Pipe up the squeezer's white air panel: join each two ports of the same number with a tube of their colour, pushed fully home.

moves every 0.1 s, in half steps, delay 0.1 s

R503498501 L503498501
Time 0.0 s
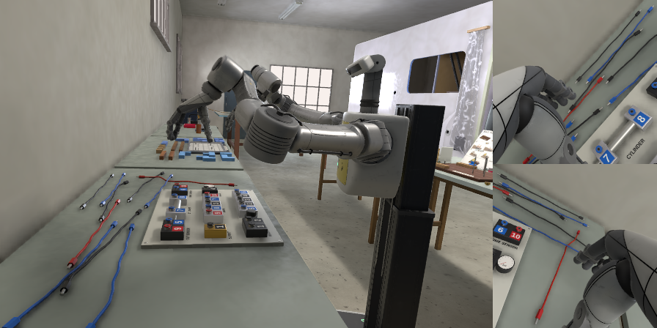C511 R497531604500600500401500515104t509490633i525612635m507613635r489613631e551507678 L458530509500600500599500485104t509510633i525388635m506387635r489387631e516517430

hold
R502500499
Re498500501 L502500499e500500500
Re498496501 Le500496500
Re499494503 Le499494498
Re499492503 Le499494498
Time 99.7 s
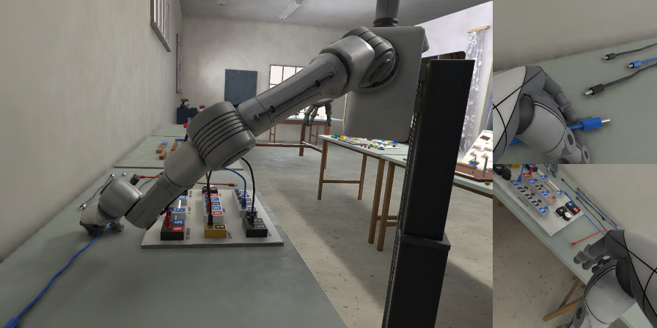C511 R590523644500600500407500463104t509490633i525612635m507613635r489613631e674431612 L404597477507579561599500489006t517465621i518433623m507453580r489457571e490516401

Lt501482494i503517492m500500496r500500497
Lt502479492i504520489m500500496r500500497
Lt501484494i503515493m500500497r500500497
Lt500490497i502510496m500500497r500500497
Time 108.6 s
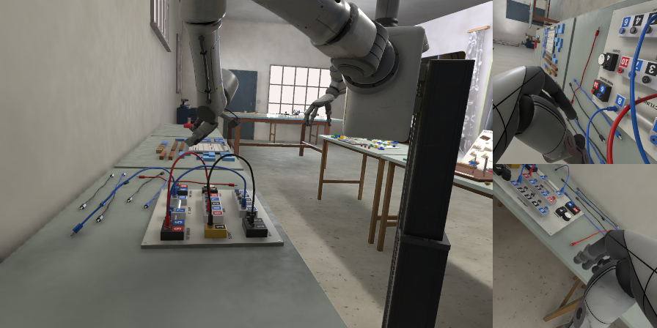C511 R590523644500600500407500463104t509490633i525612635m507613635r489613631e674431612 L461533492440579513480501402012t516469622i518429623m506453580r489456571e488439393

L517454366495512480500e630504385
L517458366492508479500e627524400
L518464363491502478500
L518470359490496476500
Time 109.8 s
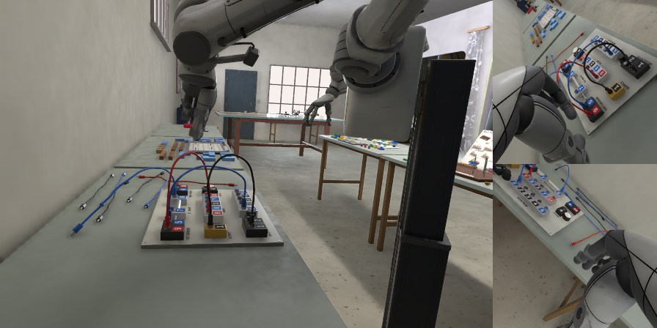C511 R589522644500600500407500463104t509490633i525612635m507613635r489613631e674431612 L478519409488599500511501401012t516469622i518429623m506453580r489456571e558446352

L517514453502466486500
L513510469502476490500
L508506485500488496500
hold
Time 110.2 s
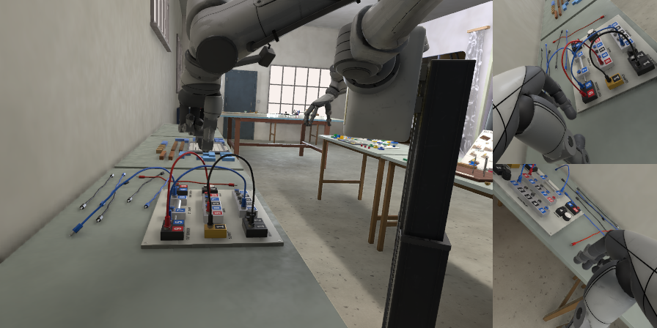C511 R590522644500600500407500463104t509490633i525612635m507613635r489613631e674431612 L482522398500600500535500406012t516469622i518429623m506453580r489456571e565445352

hold
hold
L502498499
hold
B501502505
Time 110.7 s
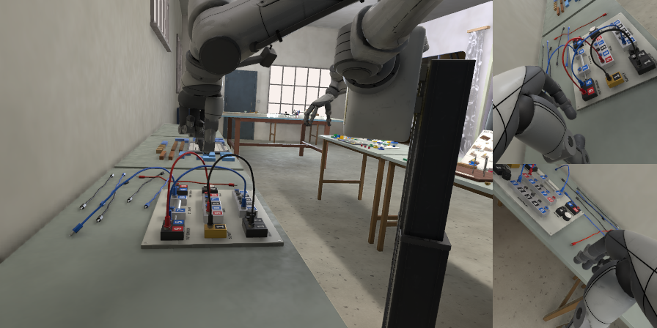C511 R589522644500600500407500463104t509490633i525612635m507613635r489613631e674431612 L482522398500600500537500407012t516469622i518429623m506453580r489456571e565445352

B502507517
B504512531
B505517544
B506521555
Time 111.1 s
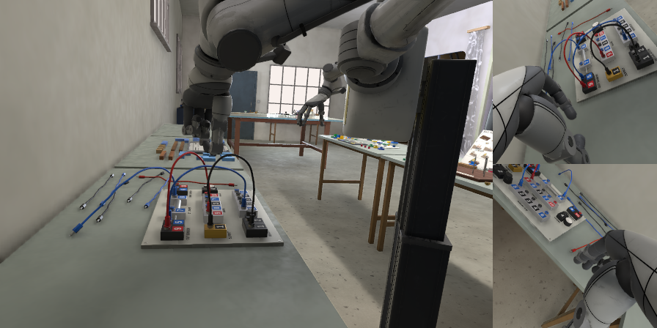C511 R578523640500600500410500457104t509490633i525612635m507613635r489613631e666431613 L486522388500600499543500410012t516469622i518429623m506453580r489456571e570445348

B507525564
B508528570
B508529574
B508528574
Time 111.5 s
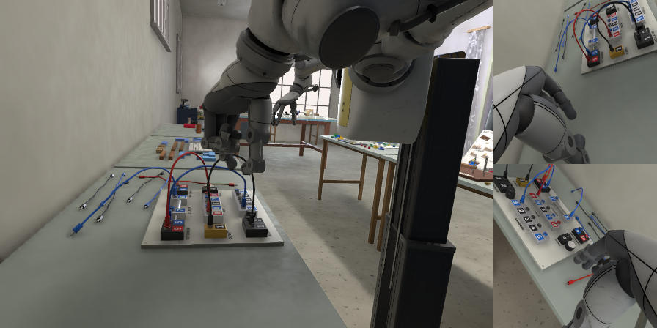C511 R541523621500600500420500440104t509490633i525612635m507613635r489613631e635431613 L501522356500600500560500420012t516469622i518429623m506453580r489456571e590445335

B507527572
B507526567
B506523559
B506519548
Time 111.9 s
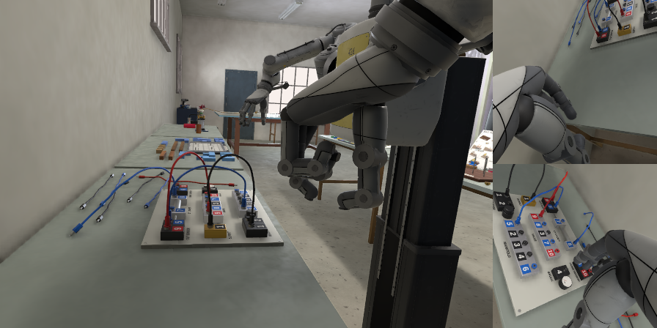C511 R508522595500600500434500425104t509490633i525612635m507613635r489613631e601431607 L524522327500600500575500434012t516469622i518429623m506453580r489456571e617445325

B504514536
B503508522
B501503509
hold
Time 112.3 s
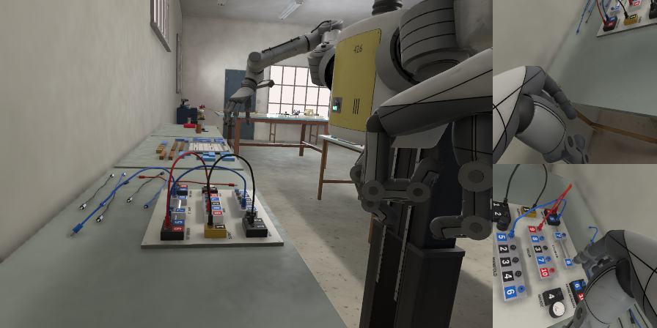C511 R495522580500600501442501419104t509490633i525612635m507613635r489613631e583431600 L536523315500600500581500441012t516469622i518429623m506453580r489456571e631445322

hold
hold
hold
hold
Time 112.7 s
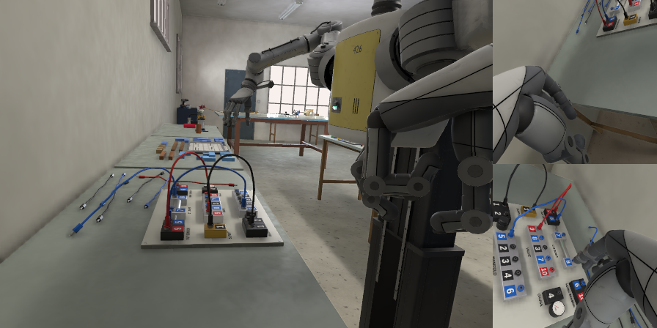C511 R495523581500600500442500419104t509490633i525612635m507613635r489613631e583431600 L537522316500600500581500441012t516469622i518429623m506453580r489456571e632445322

Ri499500500m500498500
Ri497500500m499479498r499489501
Ri494500500m498453484r499455493
Ri493500500m500442458r500437468
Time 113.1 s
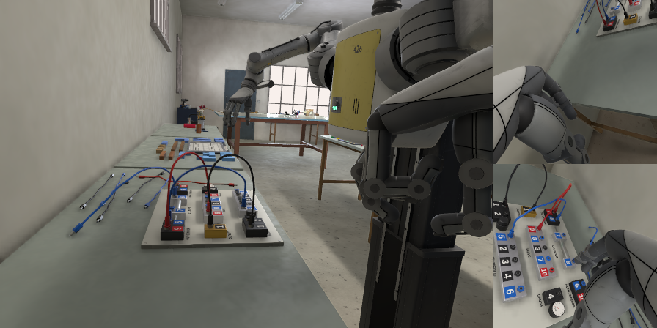C511 R495522581500600500442500419099t509490633i523612635m506598634r488605632e583431600 L536522316500600500581500441012t516469622i518429623m506453580r489456571e631445322

Rm501459454r501448444
Rm502483468r502477451
hold
Rm500499493r500500492
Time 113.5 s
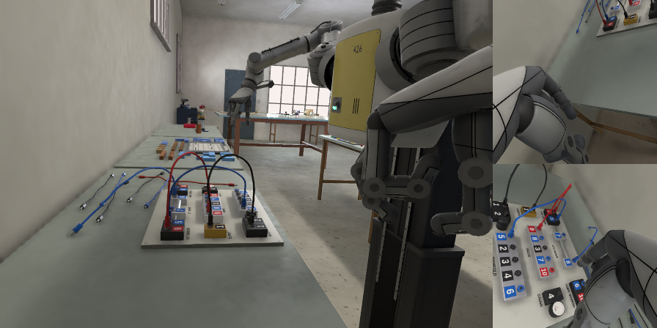C511 R495522581500600500442500419073t509490633i517611635m506547586r489543576e583431600 L536522316500600500581500441012t516469622i518429623m506453580r489456571e631445322

Rt500502501i499499500m500500495r500500497
R488498495t501506501i500496501
R466494486500502500500t502509500i500494500
R441492476501504502500t502510500i500493499
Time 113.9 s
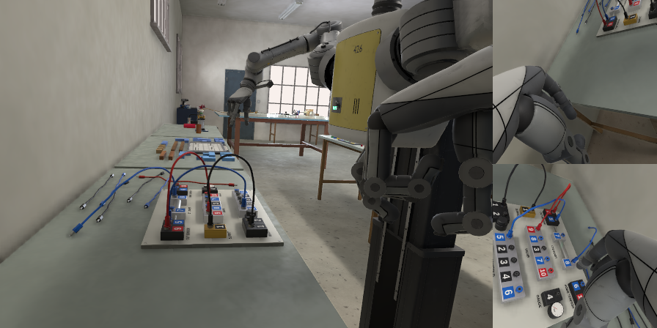C511 R493522580500600500441500419067t509493634i516605636m507547580r489544571e582431600 L537522316500600500581500441012t516469622i518429623m506453580r489456571e631445322

R420494466501504502500t501507500i500493499
R403498455501508502500i500493499
R390504446501512502500t501502498i500492496
R382510439500514500500t501505500i500490493
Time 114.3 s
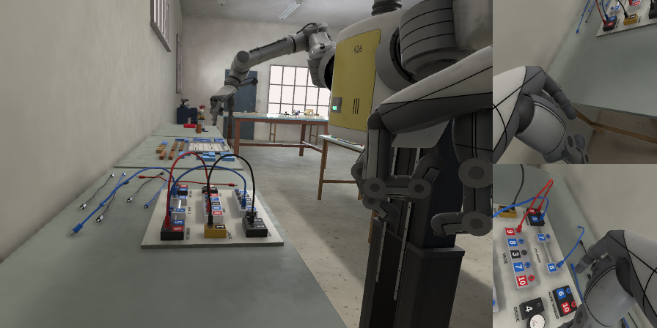C511 R475521572500600501438501422053t511502634i517596635m507547580r489544571e568433603 L536522316500600500581500441012t516469622i518429623m506453580r489456571e631445322

R382518434498516501500t502508496i500490490
R385528432498518501500t502510493i500490492
R390534432498522501500t502510490i500491495
R393542431498524501500t503510492i501490499
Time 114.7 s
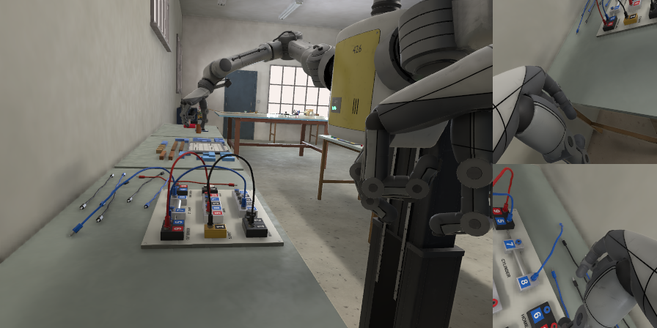C511 R449527558502600500428501430035t513513629i517582624m507547580r489544571e544441605 L536522316500600500581500441012t516469622i518429623m506453580r489456571e631445322

R397548429496526502500t502510495i501495500e393562478
R400556427496526500500t502509498i501495500
R405560427496528500500i500496500
R407566426496532500500t501504500i500496500
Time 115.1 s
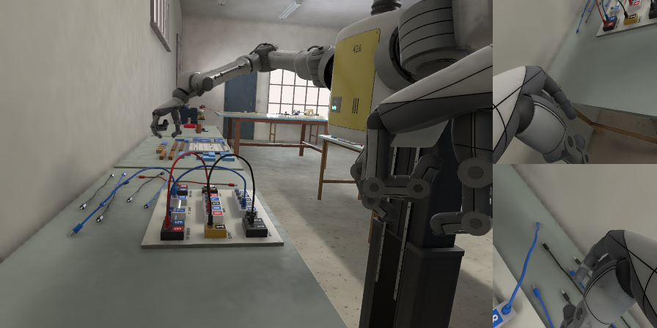C511 R426538542504600496417501445020t515524622i518574624m507547580r489544571e520455601 L536522316500600500581500441012t516469622i518429623m506453580r489456571e632445322

R410566424496532502500t501505500
R415566420496534502500
R419564415496538502500t500502500i501497499
R425564410499544503500t500506498i501492497m500500497r500500498
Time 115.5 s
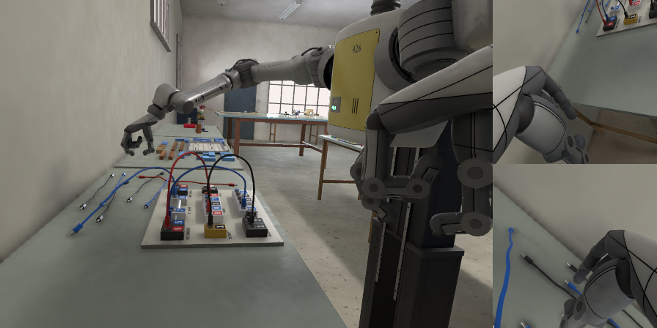C511 R407552525505600492406501467013t516530622i518571624m507547580r489544571e500473589 L536522316500600500581500441012t516469622i518429623m506453580r489456571e632445322

R431562403502546504500t500501500i500499500m500501500r501500500e428592402
R442560395502552504500i499503501r500500501e432588387
R453554385504558503500r500500501e435584367
R467548382508560503500m500500501e444574354
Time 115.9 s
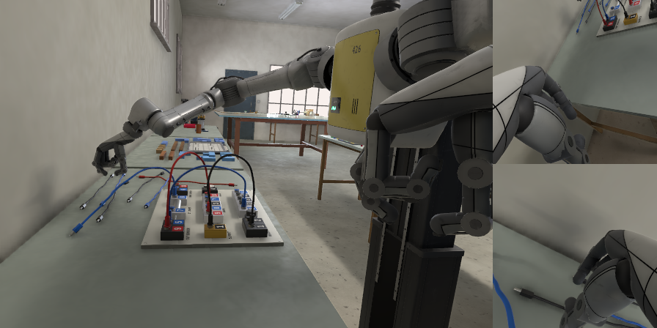C511 R392565503502600491400502502011t517531622i518570623m507547580r489544571e485492569 L536522316500600500581500441012t516469622i518429623m506453580r489456571e632445322

R480542380510562502500e452560338
R490538391510558502500
R495538406511552499500
R499540427508542498500
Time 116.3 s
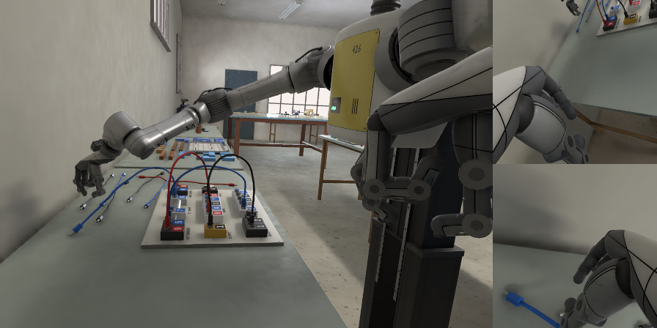C511 R388575479500600496410501544012t516531622i518571624m507547580r489544571e475505537 L536523315500600500581500441012t516469622i518429623m506453580r489456571e632445322

R502542447506532499500
R503538470504522500500
R503532487503512501500
R504522500
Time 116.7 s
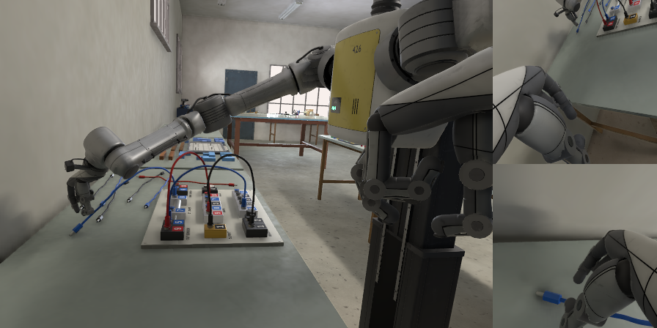C511 R388584468501600499422501562012t516531622i518571624m507547580r489544571e474511511 L536523316500600500581500441012t516469622i518429623m506453580r489456571e632445322

hold
hold
hold
hold
hold
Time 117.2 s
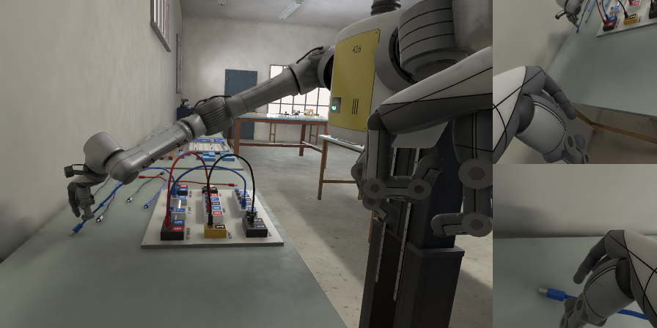C511 R388586468500600500422500563012t516531622i518571624m507547580r489544571e475513508 L536522316500600500581500441012t516469622i518429623m506453580r489456571e632445322

hold
R502498504
R501498506
hold
hold
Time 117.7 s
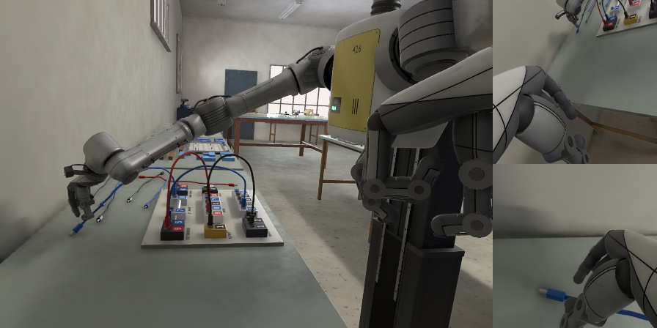C511 R388586469500600500422500563012t516531622i518571624m507547580r489544571e475513508 L536522316500600500581500441012t516469622i518429623m506453580r489456571e632445322

hold
R505506502
R506514504502502499500
R507518505
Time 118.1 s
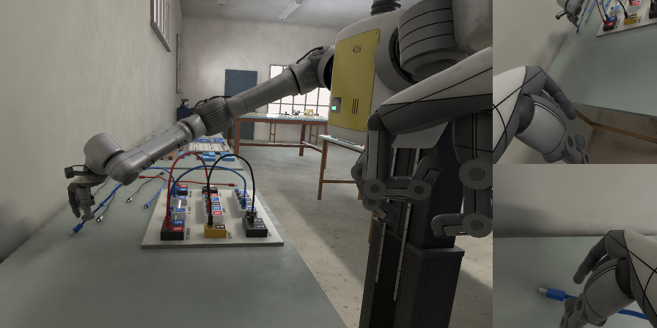C511 R388587469501600500422500563012t516531622i518571624m507547580r489544571e476513508 L536522316500600500581500441012t516469622i518429623m506453580r489456571e632445322

R507516505t500501500i500498500
R508512507t500502500i500498499
R506510508t501509497i502490496m500500498r500500498
Rt500502500i500498500m499500500r500499500
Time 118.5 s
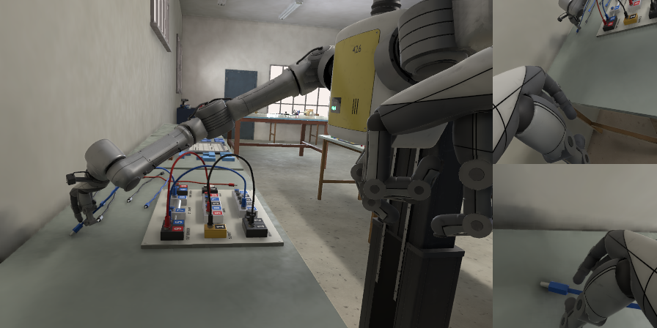C511 R389591469501600501423500563010t517532622i518569623m507547580r489544571e477515507 L536522316500600500581500441012t516469622i518429623m506453580r489456571e632445322

R504500503t500505499i501495499m500500499r500500499
Rt501511497i502490496m500500497r500501497
Rt500500501i500499501m500500501r500500501
Rt500500502i499500503m500500502
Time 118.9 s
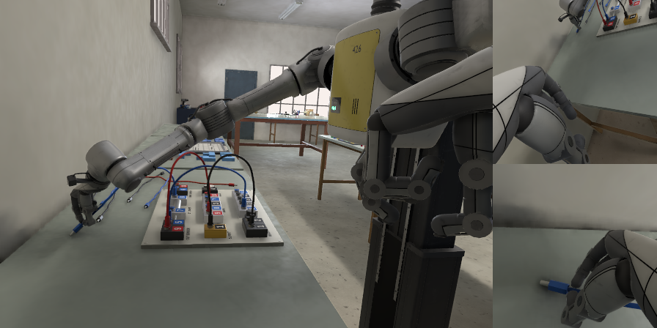C511 R389591470501600501423500563000t518541620i520560620m507547577r489544569e477515507 L536522316500600500581500441012t516469622i518429623m506453580r489456571e632445322

Rt499500501i499500501m500500502r500500502
Rt501512496i502488494m500500498r500501498
Rt502522491i504479488m500500496r500500497
Rt500498501i500502501m500500501r500500501
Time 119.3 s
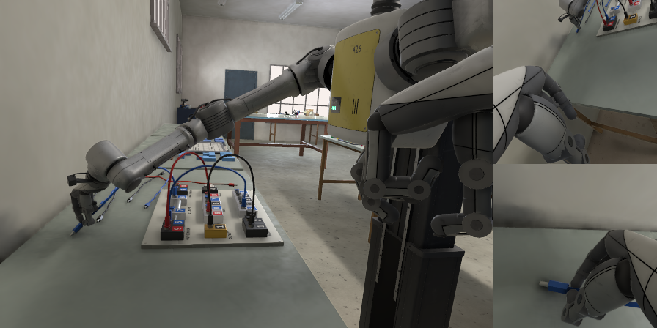C511 R389591470501600501423500563000t518542621i519560622m507547578r489544570e477515507 L536522316500600500581500441012t516469622i518429623m506453580r489456571e632445322

Rt500506498i501494497m500500501r500500501
Rt501516494i502484492m500501498r500501498
Rt502522489i504479487m500500496r500500497
Rt502521490i503479487r500500497
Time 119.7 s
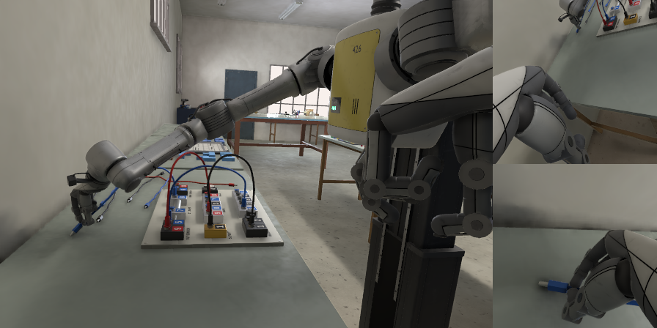C511 R389591470501600501423500563000t519544621i521560622m507547576r489544569e477515507 L536522316500600500581500441012t516469622i518429623m506453580r489456571e632445322

Rt502519490i502480488m500500497r500500497
Rt502519491i503481489m500500497
Rt502519491m500500497r500501497
Rt502520491m500500497r500501497
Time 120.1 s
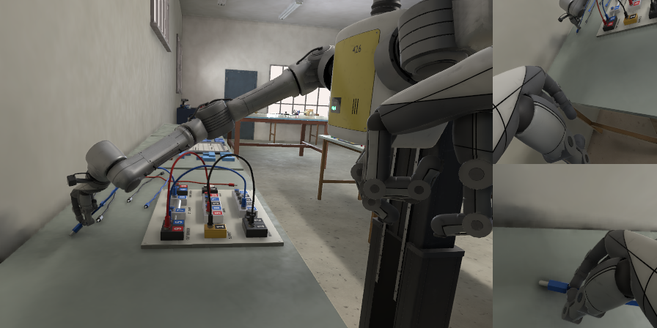C511 R389591470501600501423500563000t519543621i520559622m507547572r489544565e477515507 L536522316500600500581500441012t516469622i518429623m506453580r489456571e632445322

Rt502521490i504481488m500500497r500501497
R504488503500496500500t502521490i504481488m500501497r500501497e493490504
R507466501500492500500t502521490i504480488
R519450502502482499500t502522489i504480487m500501499r500501498
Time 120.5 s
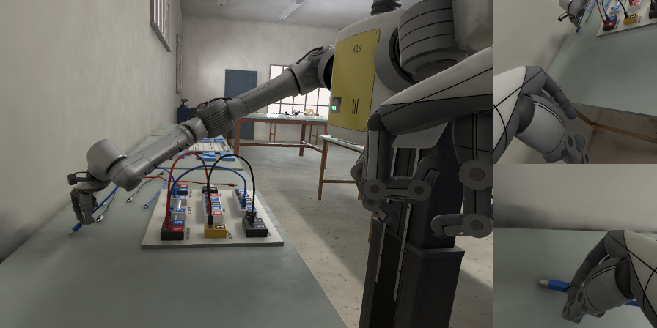C511 R389590470501600501421500562000t519544621i520558622m507547569r489546561e476514508 L536522316500600500581500441012t516469622i518429623m506453580r489456571e632445322

R538444510503468496500t502522489m500501499
R558446518503452496500t502522489i504479486
R573450524503442496500t502522489e502468624
R581458527504438496500t502522489e508460617
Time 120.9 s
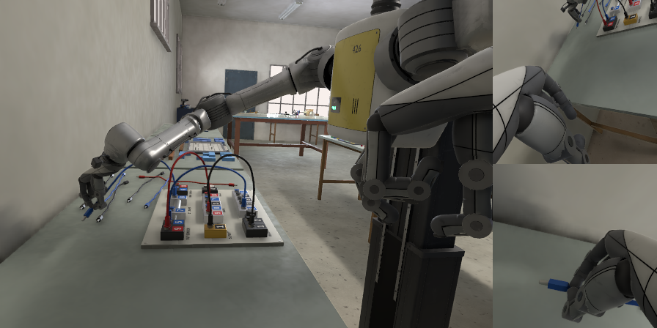C511 R398579472501600504408500538000t519545621i520558622m507549568r489547560e475510527 L536522316500600500581500441012t516469622i518429623m506453580r489456571e632445322

R581464527507438496500t502522489
R577466528507438496500t502522489
R573464530510438497500t502522489
R568462533513438500500t502522489
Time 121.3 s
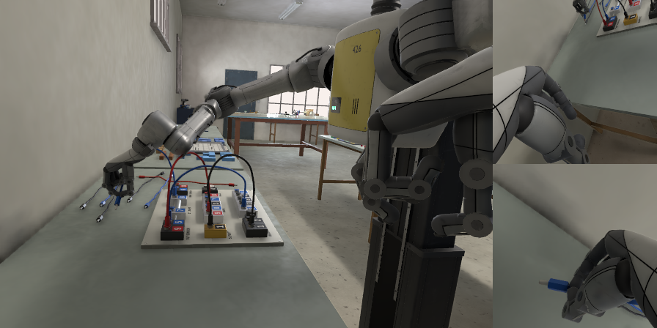C511 R415571477499600510400500494000t519545621i520558622m507549567r489547560e478502551 L536522316500600500581500441012t516469622i518429623m506453580r489456571e632445322

R563460536516438501500t502522489e521440572
R557456538518440504500t502522489e523436567
R552454541518442509500t502522489e529440566
R548454543517442512500t502522489e531438561
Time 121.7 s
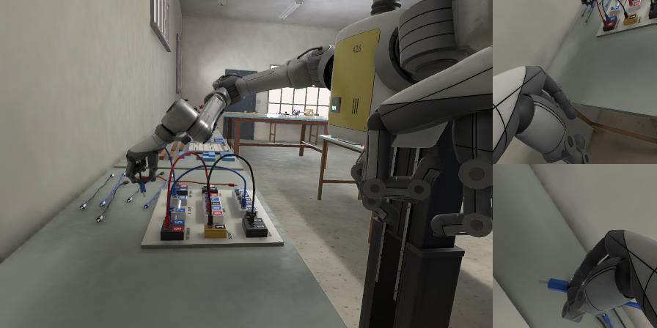C511 R427562485488597520413500451000t519545621i520558622m507549567r489547560e483491567 L536522316500600500581500441012t516469622i518429623m506453580r489456571e632445322

R545452545519442515500t502522489e538440562
R540450547518444518500t502522489
R536448549517444521500t502522489
R534450550514444524500t502522489
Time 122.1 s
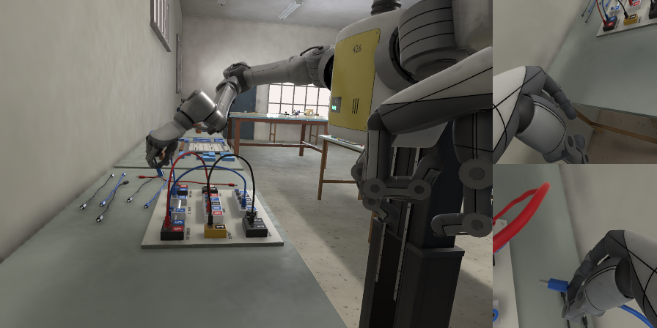C511 R435551494467591524441499420000t519545621i520558622m507549567r489547560e492478581 L536522316500600500581500441012t516469622i518429623m506453580r489456571e632445322

R532450551512446528500t502522489
R532454551510446529500t502522489
R532458551506446530500t502522489
R532466546503446528500t502522489
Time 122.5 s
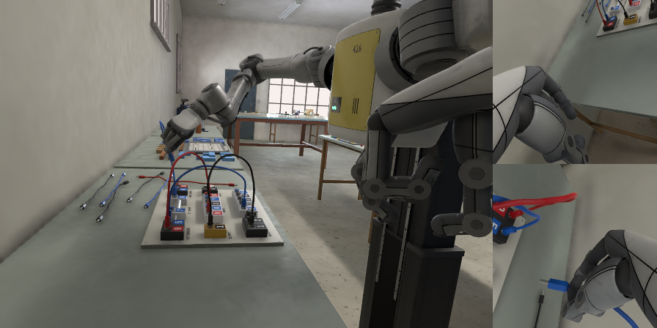C511 R441540504441580513477499403000t519545621i520558622m507549567r489547560e507468594 L536522316500600500581500441012t516469622i518429623m506453580r489456571e632445322

R534478541499448525500t502522489
R533488535497452521500t502522489
R534500528497458517500t502522489
R531508522497462513500t502522489
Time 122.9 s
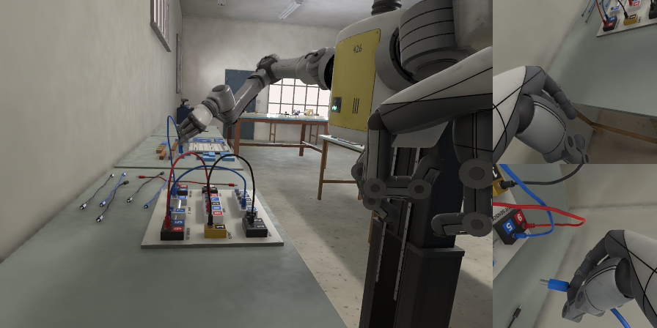C511 R448535510427567488514498401000t519545621i520558622m507549567r489547560e525466604 L536522316500600500581500441012t516469622i518429623m506453580r489456571e632445322

R530512520497462513500t502522489
R542530512495456512500t502522489
R556556501494450510500t502522489
R561576492495450507500t502522489
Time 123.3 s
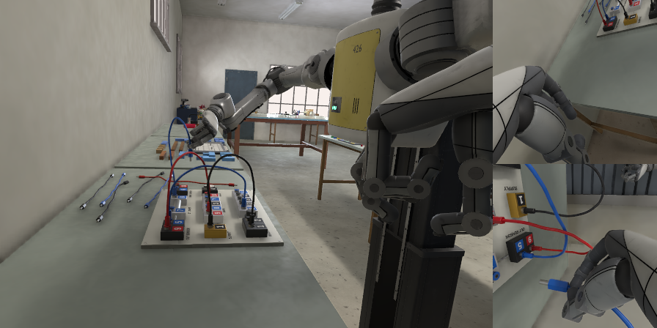C511 R456540512429560464544497410000t519545621i520558623m507549567r489547560e536476608 L536522316500600500581500441012t516469622i518429623m506453580r489456571e632445322

R556584487496454502500t502522489
R548584485499462498500t502522489
R540578486500470500500t502522489
R530566489500480500500t502522489e481540485
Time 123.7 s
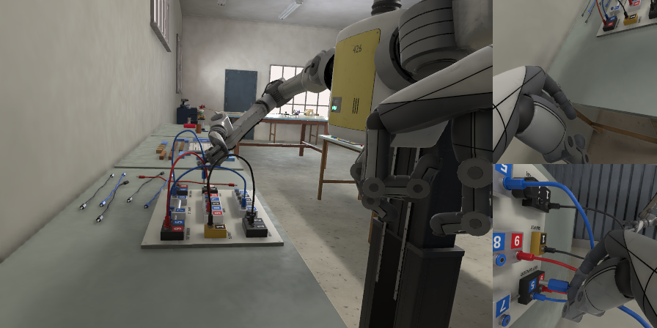C511 R468558508443558442569496428000t519545621i520558623m507549567r489547560e536490606 L536522316500600500581500441012t516469622i518429623m506453580r489456571e631445322

R521556494502486499500t502522489
R512544496502492499500t502522489
R506534499502496499500t502522489
R504520500t502522489
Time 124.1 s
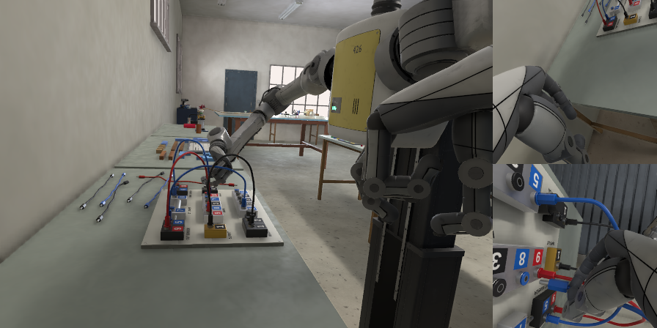C511 R472569507448558437576497435000t519545621i520558623m507549567r489547560e533498604 L536522316500600500581500441012t516469622i518429623m506453580r489456571e632445322

Rt502522489
Rt502522489
Rt502522489
Rt502522489
R499502503t502522489
